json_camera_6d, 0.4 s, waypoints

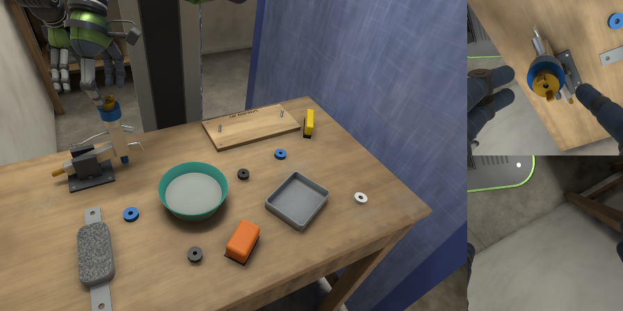R -451 -222 841, -6 83 56, 4 56 -82, 126, tips 0 -75 146, 12 74 147, -12 74 147. L -255 -133 601, -6 71 70, -10 70 -71, 55, tips 0 37 146, 12 -35 147, -12 -35 147. Camera 563, 6 -71 -70
{"right": {"position": [-0.451, -0.222, 0.841], "rotation": [0.998, 0.024, 0.064, 0.040, 0.564, -0.825], "gripper": 0.126, "thumb": [0.000, -0.075, 0.146], "index": [0.012, 0.074, 0.147], "middle": [-0.012, 0.074, 0.147]}, "left": {"position": [-0.255, -0.133, 0.601], "rotation": [0.993, 0.112, -0.030, -0.100, 0.697, -0.710], "gripper": 0.055, "thumb": [0.000, 0.037, 0.146], "index": [0.012, -0.035, 0.147], "middle": [-0.012, -0.035, 0.147]}}

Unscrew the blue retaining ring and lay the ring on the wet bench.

{"right": {"position": [-0.451, -0.222, 0.840], "rotation": [0.998, 0.024, 0.065, 0.040, 0.565, -0.824], "gripper": 0.126, "thumb": [0.000, -0.075, 0.146], "index": [0.012, 0.074, 0.147], "middle": [-0.012, 0.074, 0.147]}, "left": {"position": [-0.264, -0.101, 0.632], "rotation": [0.876, 0.374, -0.305, -0.479, 0.597, -0.643], "gripper": 0.056, "thumb": [0.000, 0.037, 0.145], "index": [0.012, -0.036, 0.146], "middle": [-0.012, -0.036, 0.146]}}
